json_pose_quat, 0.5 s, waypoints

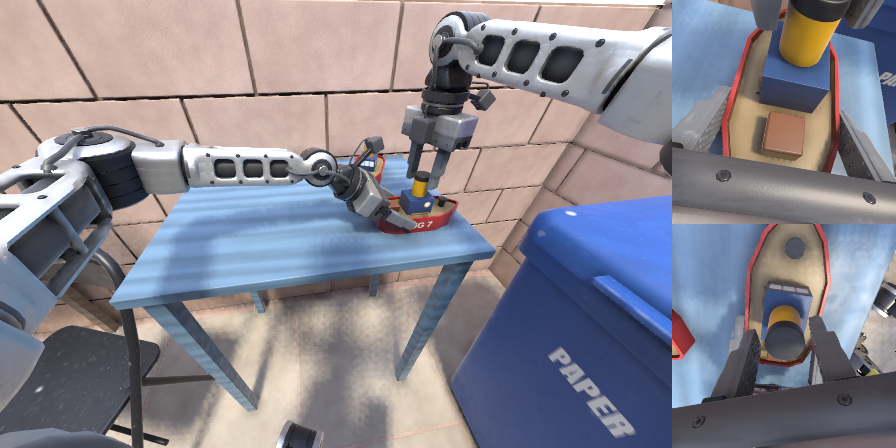R 556 -43 106, 0 0 -100, -70 -71 0, 44. L 542 -13 31, 34 -77 -55, -91 -40 0, 88. Base. Head 15 39. Camera 123 22 315, 75 19 -63, 25 -97 0
{"right": {"position": [0.556, -0.043, 0.106], "rotation": [0.001, -0.926, 0.379, 0.002], "gripper": 0.044}, "left": {"position": [0.542, -0.013, 0.031], "rotation": [0.258, 0.736, -0.481, 0.400], "gripper": 0.088}, "base": [0.000, 0.000, 0.000], "head": [0.254, 0.684]}

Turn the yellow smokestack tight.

{"right": {"rotation": [0.000, -0.986, -0.168, 0.002]}, "left": {"rotation": [0.259, 0.736, -0.480, 0.400], "gripper": 0.082}}
